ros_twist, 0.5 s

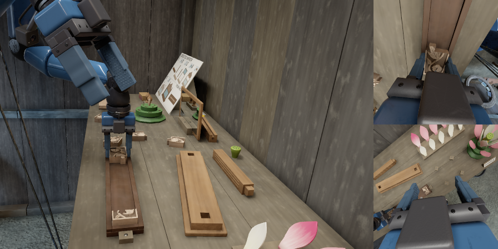R 439 -279 329, 56 -10 -82, -17 -98 0, 94. L 359 131 37, 0 0 -100, -97 -26 0, 51. Base. Camera 543 -712 423, 2 95 -31, 100 0 8

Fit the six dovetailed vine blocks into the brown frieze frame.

right_twist: {linear: {x: 0.000, y: 0.000, z: 0.000}, angular: {x: 0.00, y: 0.00, z: 0.00}}
right_gripper: {position: 0.094}
left_twist: {linear: {x: 0.001, y: 0.000, z: -0.006}, angular: {x: 0.00, y: 0.00, z: 0.00}}
left_gripper: {position: 0.068}
cmd_vel: {linear: {x: 0.000, y: 0.000}, angular: {z: 0.000}}
